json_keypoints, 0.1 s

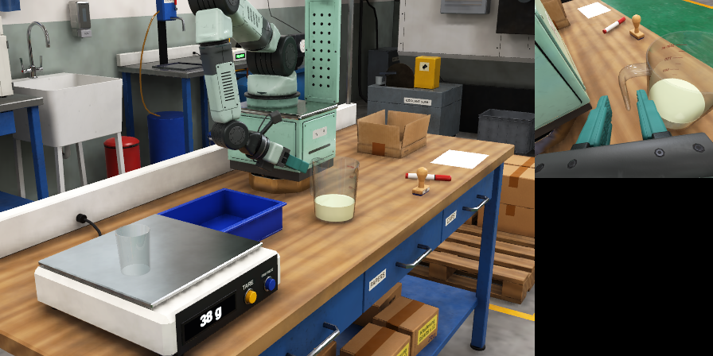R 158 162 121, -79 38 -48, 41 91 5, 35. Camera 1499 1014 574, -78 -55 -29, -58 82 -1
{"arm": {"points": [252.6, 116.3, 178.8, 146.6, 137.1, 119.7, 169.5, 187.5, 122.3]}}

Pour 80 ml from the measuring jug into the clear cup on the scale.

{"arm": {"points": [235.1, 126.1, 166.9, 129.2, 146.9, 107.7, 152.1, 197.3, 110.3]}}
